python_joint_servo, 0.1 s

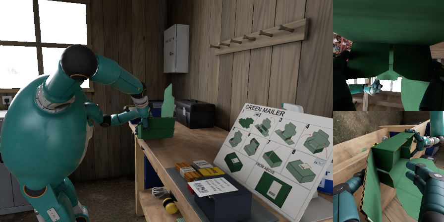R joints 118 97 -110 131 120 -29 -38, 409 -162 160, 29 65 -70, 10 71 70, 75, tips 0 -47 145, 12 44 147, -12 45 147. L joints 45 30 -8 85 95 -91 -156, 487 91 42, -10 -88 -47, 99 -11 0, 126, tips 0 92 134, 12 -82 141, -12 -85 139. Torso joints 468. Base. Camera 187 -1156 375, 31 94 -16, 95 -31 1
right.servo_j([2.068, 1.694, -1.919, 2.295, 2.090, -0.498, -0.668])
right.gripper.move(0.075)
right.move_thumb(0.000, -0.047, 0.145)
right.move_index(0.012, 0.044, 0.147)
right.move_middle(-0.012, 0.045, 0.147)
left.servo_j([0.779, 0.530, -0.137, 1.475, 1.656, -1.584, -2.716])
left.gripper.move(0.126)
left.move_thumb(0.000, 0.092, 0.134)
left.move_index(0.012, -0.082, 0.141)
left.move_middle(-0.012, -0.085, 0.139)
torso.move(0.468)
base.move(0.000, 0.000, 0.000)

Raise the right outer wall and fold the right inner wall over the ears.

right.servo_j([2.114, 1.584, -1.924, 2.297, 1.987, -0.450, -0.475])
right.gripper.move(0.072)
right.move_thumb(0.000, -0.044, 0.146)
left.servo_j([0.775, 0.527, -0.142, 1.470, 1.652, -1.582, -2.717])
left.move_thumb(0.000, 0.085, 0.138)
left.move_index(0.012, -0.077, 0.143)
left.move_middle(-0.012, -0.077, 0.142)
torso.move(0.469)
